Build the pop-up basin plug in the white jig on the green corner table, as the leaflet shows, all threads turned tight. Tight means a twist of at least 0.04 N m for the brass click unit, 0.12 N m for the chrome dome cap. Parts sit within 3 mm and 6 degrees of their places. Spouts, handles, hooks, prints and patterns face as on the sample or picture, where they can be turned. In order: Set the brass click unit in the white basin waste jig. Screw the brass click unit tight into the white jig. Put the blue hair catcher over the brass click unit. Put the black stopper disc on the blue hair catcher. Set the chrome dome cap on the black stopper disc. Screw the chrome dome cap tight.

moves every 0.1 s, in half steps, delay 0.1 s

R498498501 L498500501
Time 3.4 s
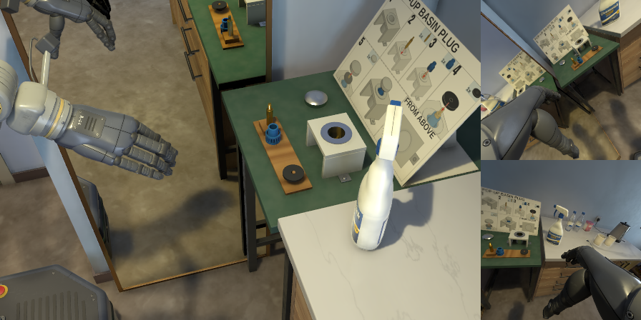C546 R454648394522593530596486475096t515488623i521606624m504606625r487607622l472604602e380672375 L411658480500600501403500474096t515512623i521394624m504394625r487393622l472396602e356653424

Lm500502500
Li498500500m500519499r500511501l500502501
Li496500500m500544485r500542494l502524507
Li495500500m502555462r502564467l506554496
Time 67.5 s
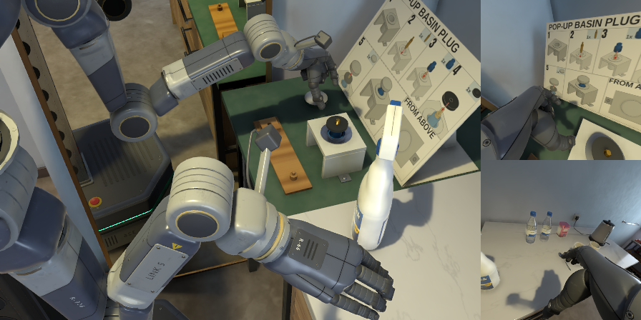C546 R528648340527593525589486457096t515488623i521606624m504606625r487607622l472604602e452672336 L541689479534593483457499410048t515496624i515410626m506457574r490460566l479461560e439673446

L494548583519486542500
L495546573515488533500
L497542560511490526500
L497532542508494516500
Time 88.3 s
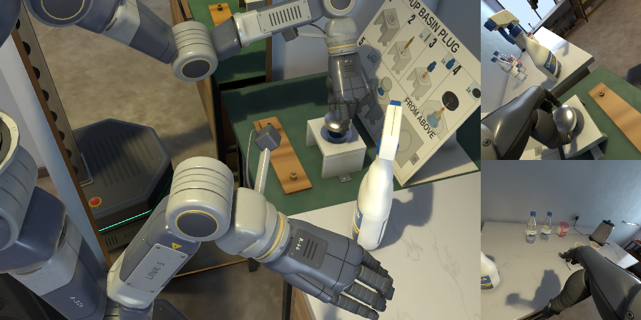C546 R528648340527593525589486457096t515488623i521606624m504606625r487607622l472604602e452672336 L544687453500600501488499599033t516487624i515421625m506455563r490459557l478459551e472650468

L497498499498578501500
L497496499500544500500
L497496499501516502500
hold
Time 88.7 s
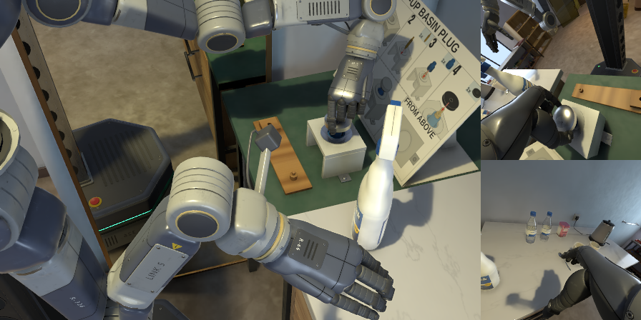C546 R528648340527593525589486457096t515488623i521606624m504606625r487607622l472604602e452672336 L544687453500600500542500591033t516487624i515421626m506455563r489458556l478458550e484634466

hold
L496498498500502500500t500488499i501513498r500499500
Lt500496500i500504500
L497498499500476500500t500501500i500499500r500501500
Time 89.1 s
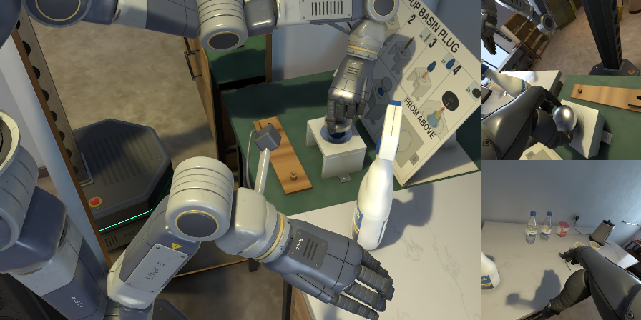C546 R528648340527593525589486457096t515488623i521606624m504606625r487607622l472604602e452672336 L544687453500600500544500590033t515487624i515421626m506455563r490458556l478458550e485633465

L499498498500444500500t500502500i500498500r500501500
L497498499500420500500t500503500i500497500
L497500499500406500500t500504500i500496500e425582511
L497500499500402500500i500496500m500501505r500501502l501502502
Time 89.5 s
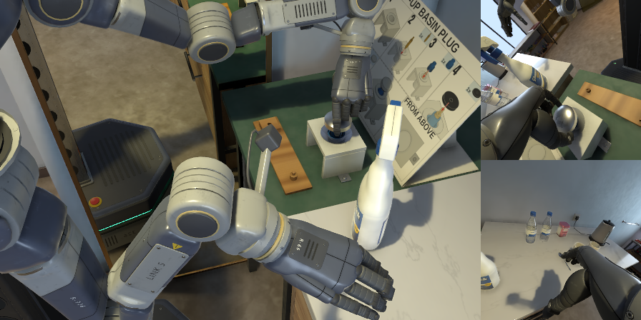C546 R528648340527593525589486457096t515488623i521606624m504606625r487607622l472604602e452672336 L544687453500600500510500600038t515489624i515419626m506455563r490458556l478458550e477644468

L496498498500400500500m500500506r500501506l501502505
L499498498500400500500m500500506l500501504
L499498498500400500500m500500506l500501506
L499498498500400500500m500501505r500500502
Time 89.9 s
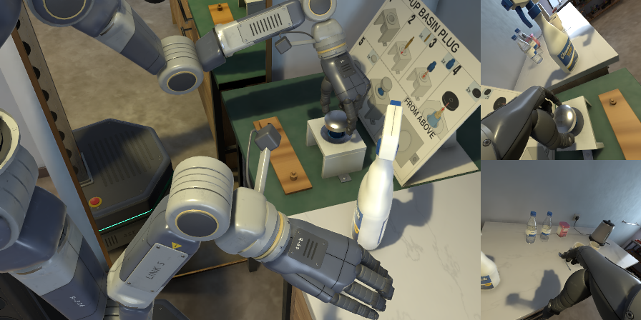C546 R528648340527593525589486457096t515488623i521606624m504606625r487607622l472604602e452672336 L544687453500600500439500579042t516492624i515415626m506455569r490459561l478460554e460660464

L499498498500402500500t500499500m500501504r500500502l501501504
L499498498500402500500r500500502l501500502
L499498498500400500500r500500502
L499498498500400500500r500500502
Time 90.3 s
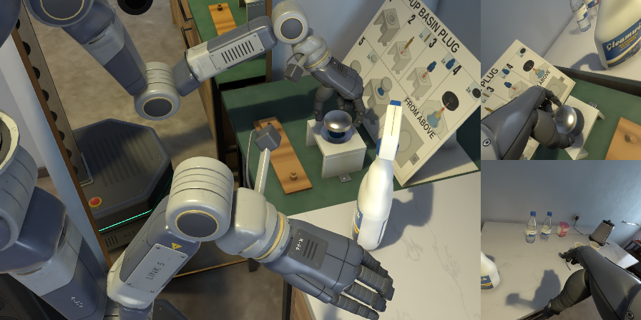C546 R528648340527593525589486457096t515488623i521606624m504606625r487607622l472604602e452671336 L544687453500600500401500516041t516492624i515415626m506457574r490459564l479461559e450668455

L499498498500400500500
L497500499501400502500
L498500501501400502500r500500501
L500498500501400502500
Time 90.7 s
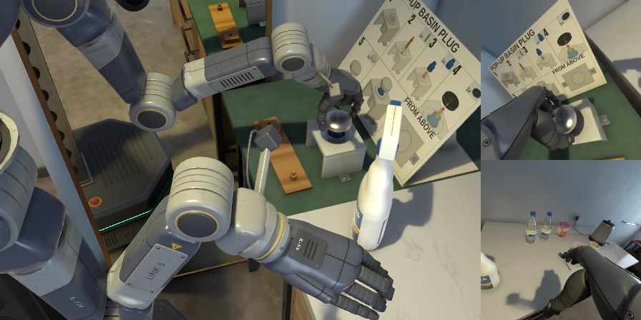C546 R528648340527593525589486457096t515488623i521606624m504606625r487607622l472604602e452671336 L544687453500600499417500444041t516492624i515415626m506457574r490459565l479461559e452669448

L499498498501402502500t500497500i500503500
L497498499501412502500t500496500i500504500
L496498498500428500500i500504500
L496498498500466500500t500496500i500504500
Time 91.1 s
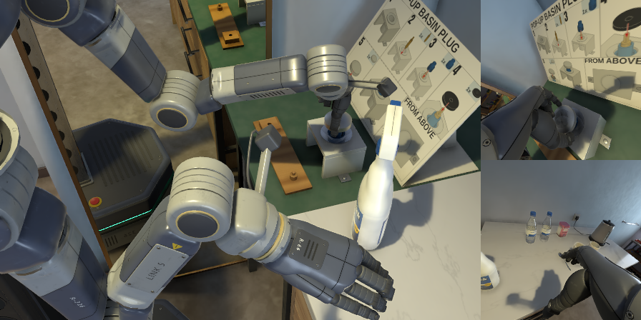C546 R528648340527593525589486457096t515488623i521606624m504606625r487607622l472604602e452672336 L544687453500600500475500403038t516490624i515417626m506457574r490459566l479461559e465662442

L497498499500506500500i500505500
L498498501500540500500t500496500i499500500
L498500501500566500500i500504500e458528530
L498500501500588500500t500490499i501510499m500500497r500500497l500500498
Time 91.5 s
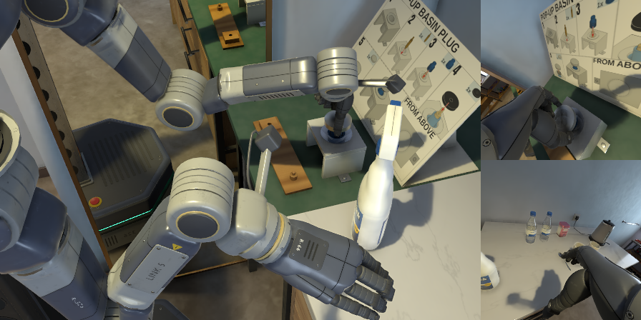C546 R528648340527593525589486457096t515488623i521606624m504606625r487607622l472604602e452672336 L544687453500600500477500403035t516488625i515419626m506457574r490459566l479461559e465662442

L498500501500602500500t500485498i502516498l501500497
L498500501500608500500m500500497r500500497
L497500499500610500500t500484498i501516498m500500497r500500497l501499497
L497498499499610498500t500484498m500500497
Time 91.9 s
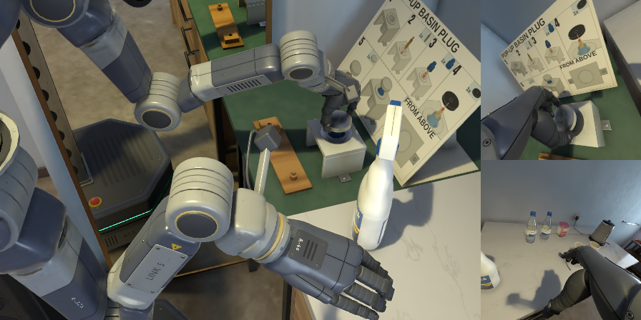C546 R528648340527593525589486457096t515488623i521606624m504606625r487607622l472604602e452672336 L544687453499600500418499443033t516486624i515421626m506457571r490460563l479461557e452668449

L498498501499608498500m500500497r500500497l500500498
L498500501499608498500m500500497r500500497l500500498
L498498501499608498500
L498498501498610501500m500500497r500499497l500499498
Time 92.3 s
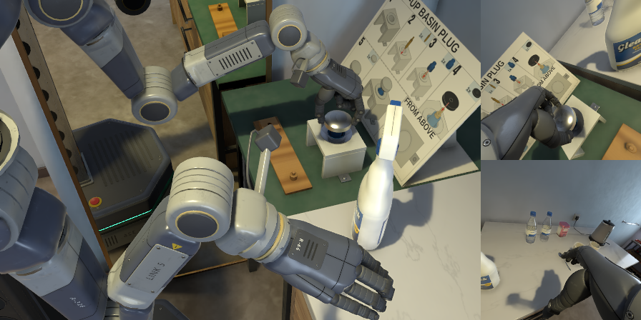C546 R528648340527593525589486457096t515488623i521606624m504606625r487607622l472604602e452672336 L544687453500600501402499521032t515486624i515421626m506456567r490460560l479460554e450668455

L500498500498610501500
L497498499498608501500
L497498499500608500500m500499498r500499499l500499499
L497498499500610500500
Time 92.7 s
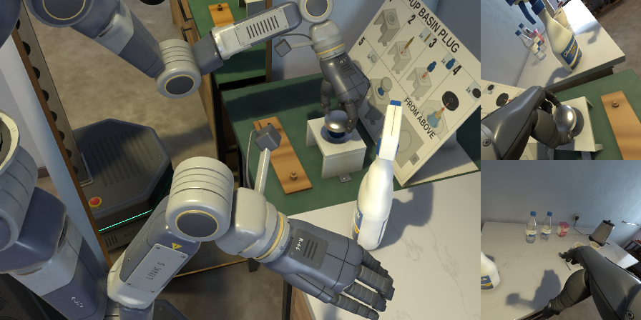C546 R528648340527593525589486457096t515488623i521606624m504606625r487607622l472604602e452672336 L544687453500600501449499586032t516486624i515421626m506456565r490459557l478459552e463658465

L497498499498608501500
L497498499498596501500t499484498m500499499r499499499l500500499
L497496499498578501500
L497496499501544502500
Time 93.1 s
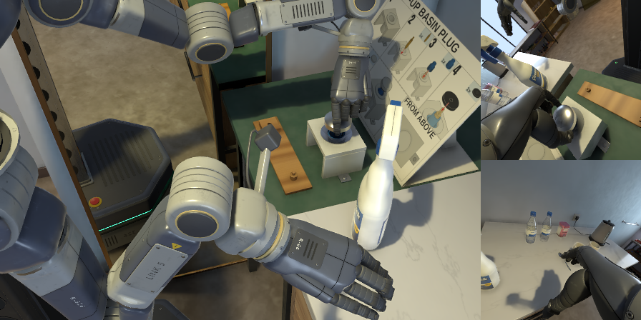C546 R528648340527593525589486457096t515488623i521606624m504606625r487607622l472604602e452672336 L544687453501600500525500597033t516486624i515421626m506455563r490458556l478458551e480640468

L496496498501514502500
L496496498
hold
L496498498500502500500t499488498i502512498
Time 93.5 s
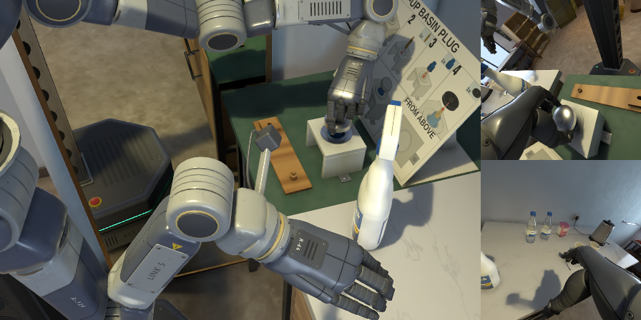C546 R528648340527593525589486457096t515488623i521606624m504606625r487607622l472604602e452672336 L544687453500600500543500590033t516486625i515421626m506455562r489457556l478459551e485634466

L498496497500504500500t500496500i501504500
Lt500501500i500499500
L496498498500474500500t500502500i499498500
L496498498500440500500t500503500i499497500
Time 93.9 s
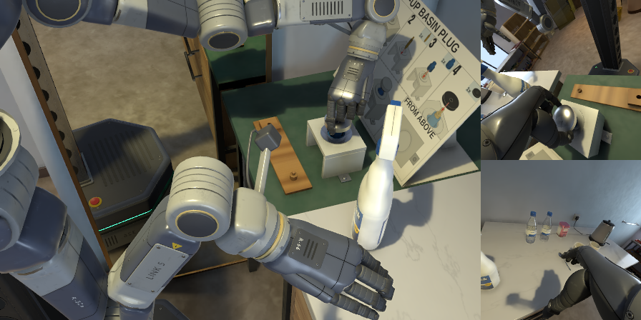C546 R528648340527593525589486457096t515488623i521606624m504606625r487607622l472604602e452672336 L544687453500600500545500589035t516487625i515420626m506455562r489457556l478459551e485633465

L496498500500414500500t500503500i500496500
L496500500500400500500t500503500i500496500m500501505r500500503l501501504e422584510
L497500499500396500500m500502507r500501504l500501503
L499498498500394500500m500501508r500502507l501502506
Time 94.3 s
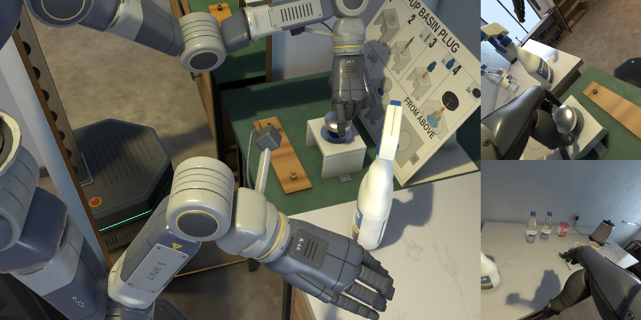C546 R528648340527593525589486457096t515488623i521606624m504606625r487607622l472604602e452672336 L544687453500600500487500599041t516491625i515416626m506455563r489458557l478459551e471650469

L499498498500394500500m500500506r500501504l500501503
L499498498500394500500m500500505r500499503l500500503
L499496498500394500500t500499500r500500502l501500502
L499496498499394498500l501500502
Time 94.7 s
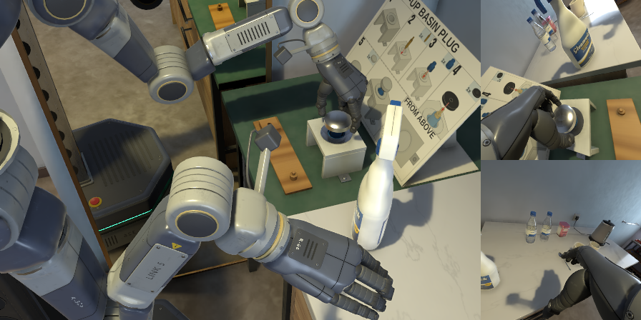C546 R528648340527593525589486457096t515488623i521606624m504606625r487607622l472604602e452672336 L544687453499600500420499560042t515493625i515415626m506456572r490459563l478460557e455664462

L499498498500394500500r500500502
L499500498500394500500r500500502l500500501
L499500498500394500500
L499498498501396502500t500497500i501503500r500501501
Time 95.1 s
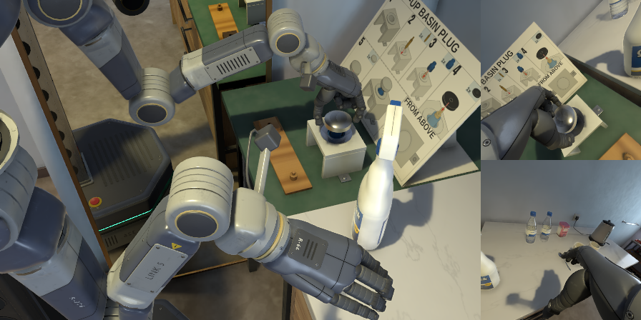C546 R528648340527593525589486457096t515488623i521606624m504606625r487607622l472604602e452672336 L544687453500600499401500483041t515492625i515415626m506456574r490459565l478461559e449669452

L499498498501408502500t500496500i501509500
L499498498503426501500i500504500
Lt500496500i500504500
L499498498500502500500t499500500i500501500
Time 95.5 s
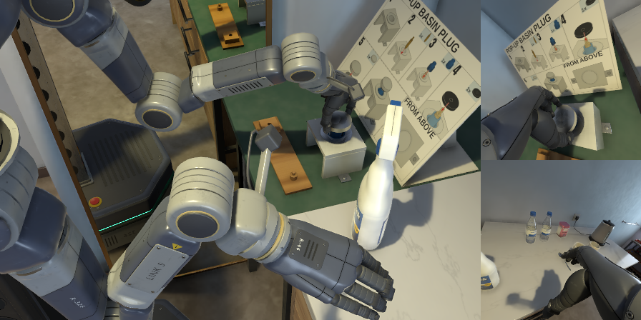C546 R528648340527593525589486457096t515488623i521606624m504606625r487607622l472604602e452672336 L544687453500600500434500425036t515489625i515420626m506456574r490460566l478461559e455667447

L497498499500536500500t500495500i500507499m500500499r500500499
L497500499500562500500t501489499i501513498m500500497r500500497l501500497
L497500499500580500500t501485499i501515498
L497500499500592500500t500486498m500500497r500500497
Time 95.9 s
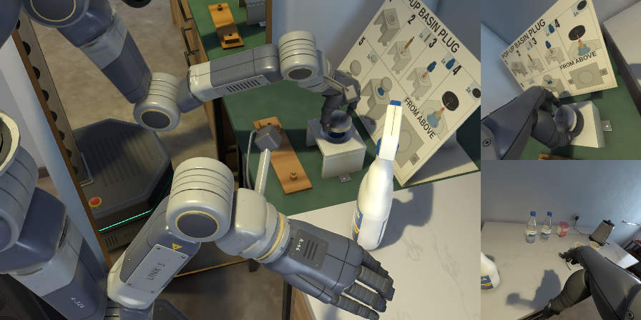C546 R528648340527593525589486457096t515488623i521606624m504606625r487607622l472604602e452672336 L544687453500600500420500441034t515488625i515421625m506456573r490460565l478461559e452668448

L497500499500598500500t500484498i502517498m500500497r500500497l501499498
L499498498500600500500t499485498m500500497l501499498e505492539
L499498498500600500500m500500497r500500497l500499498
L497500499500596500500t497485498m500500497l500500498
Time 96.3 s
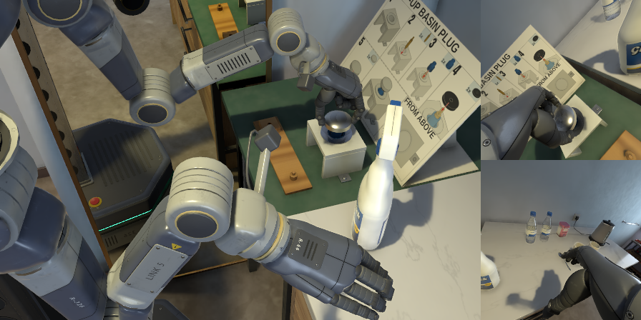C546 R528648340527593525589486457096t515488623i521606624m504606625r487607622l472604602e452672336 L544687453500600500400499508032t517486625i514421625m506456569r490460561l479460555e449669454

L496498498499586498500t494485498m500500497r500499497l500500498
L496498498497572499500
L496498498500544500500t489486497m500500497r500499498l500499498
L497498499500518500500
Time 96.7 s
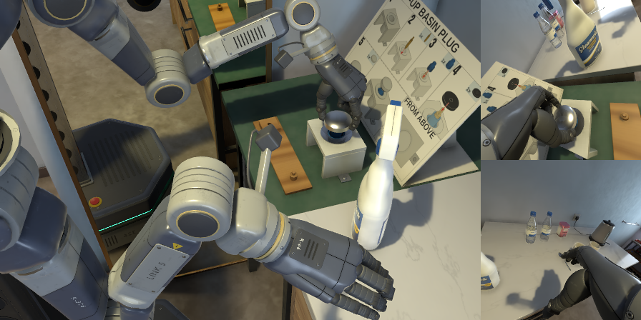C546 R528648340527593525589486457096t515488623i521606624m504606625r487607622l472604602e452672336 L545687453500600500424500565032t522486625i513421625m506456565r490459558l479460553e456663462

Lt487486497i503516497m500499498r500499498
Lt488488498i503514498l500499499
Lt492492499i502510499
L501496506502508499500t497497500i500503500r500500501
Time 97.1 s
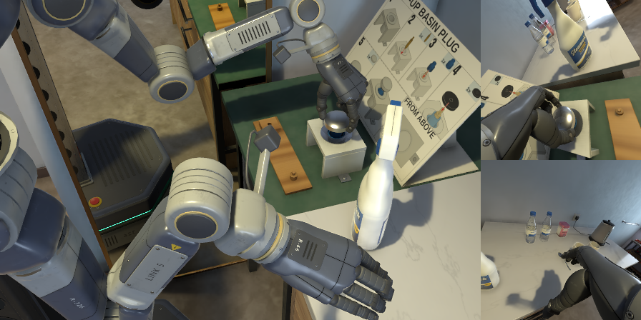C546 R528648340527593525589486457096t515488623i521606624m504606625r487607622l472604602e452672336 L544687452500600499429500570032t521486624i515423626m506455563r490458556l478458551e457663463

L500496504502514499500t500501500i499499500m500501501r500501501l500501501
L500498504500512500500t500502500i500498500
Lt499503500i500497500
Lt498504500i500496500
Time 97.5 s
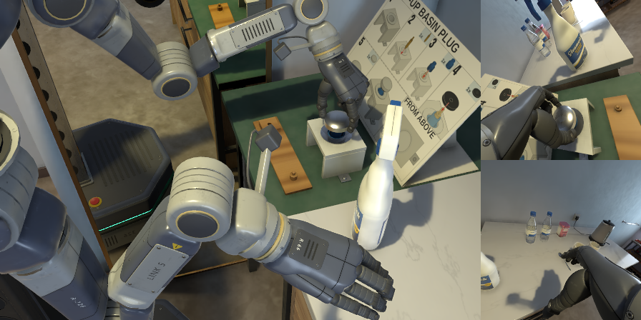C546 R528648340527593525589486457096t515488623i521606624m504606625r487607622l472604602e452672336 L544687453500600499434500575035t523488624i514420626m506456564r490459557l478459552e459661464

Lt496506500i501493500m500500505r500500503l500500502
Lt495503500i501495500m500500506r500501504l500500503
L499496498t495503500i501496500m500500506l501501503
L497484499502498499500t496506500i500493500m500500506r500499504l502503504
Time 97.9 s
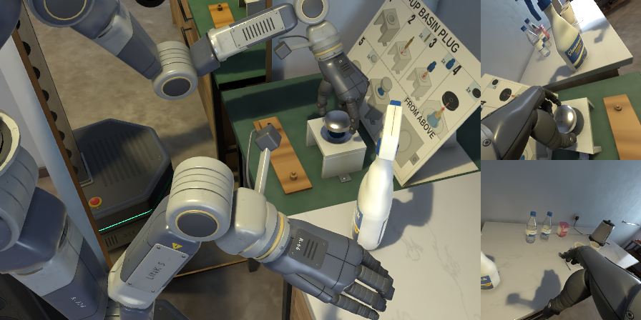C546 R528648340527593525589486457096t515488623i521606624m504606625r487607622l472604602e452672336 L544687453500600499434500575043t518493624i515413626m506457569r490460560l478459554e459661464

L493470500t498506500r500499504l501502504
L481456500500492500500m500500503r500500504
L467446499498484501500
L453440500498478501500l500500501
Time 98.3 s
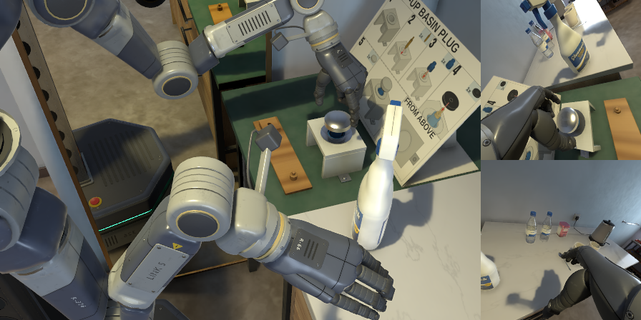C546 R528648340527593525589486457096t515488623i521606624m504606625r487607622l472604602e452672336 L542679453500600500431500572052t516499624i515407626m506457574r490459565l479461558e459661465

L444438501498476501500r500500501l500500501
L444446501499478503500
L451458500499482503500
L462472500500488500500
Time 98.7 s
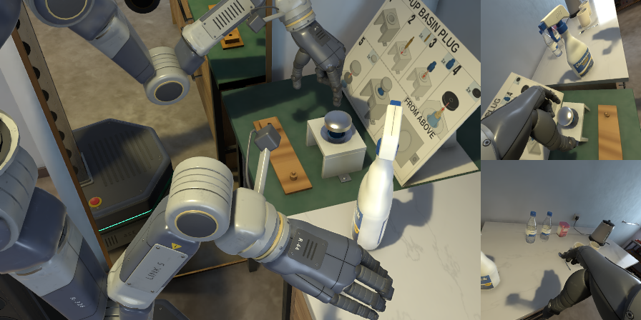C546 R528648340527593525589486457096t515488623i521606624m504606625r487607622l472604602e452672336 L531667453499600499420500560052t515499624i515407626m506457574r490460566l478461559e454664464

L472486500500492500500
L483494499
hold
hold
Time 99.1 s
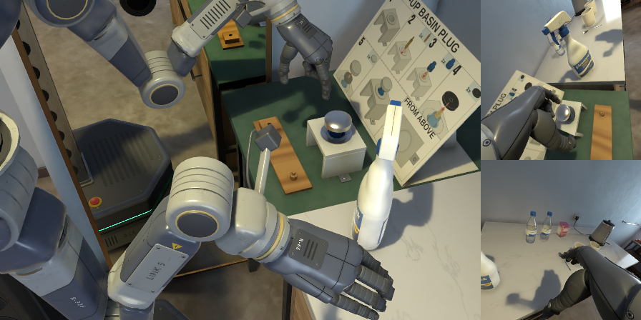C546 R528648340527593525589486457096t515488623i521606624m504606625r487607622l472604602e452672336 L526664453500600499417500555052t515499624i515407626m506457574r490460566l478461559e452665463

hold
hold
hold
hold
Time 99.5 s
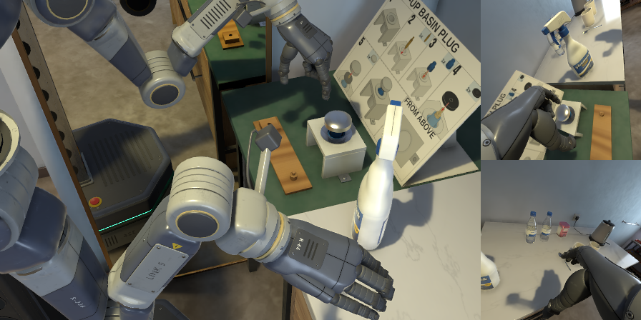C546 R528648340527593525589486457096t515488623i521606624m504606625r487607622l472604602e452672336 L526664453499600499417500555052t515499624i515407626m506457574r490460566l478461559e452665463

hold
hold
hold
hold
